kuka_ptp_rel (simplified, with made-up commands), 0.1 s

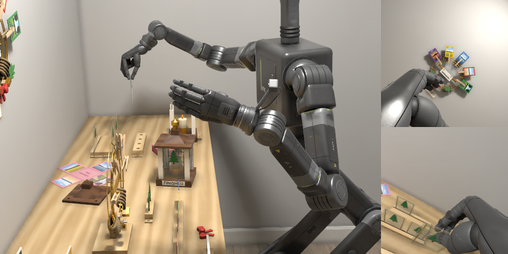R joints 48 72 -18 94 69 -77 25, 507 -488 286, 10 14 -99, 97 -23 7, 0, tips 15 39 124, 24 51 126, 6 53 125, -10 43 56, -22 42 51. L joints 5 31 39 125 93 -41 46, 416 352 433, 51 -84 18, -77 -54 -36, 96, tips 15 12 123, 21 -106 124, 4 -106 125, -13 -107 122, -28 -104 102. Torso joints 276. Base. Camera 664 1590 752, -18 -93 -32, -98 20 -2

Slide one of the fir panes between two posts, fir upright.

R: PTP_REL {A1 -5.44, A2 4.74, A3 2.37, A4 2.88, A5 2.93, A6 3.48, A7 2.46}
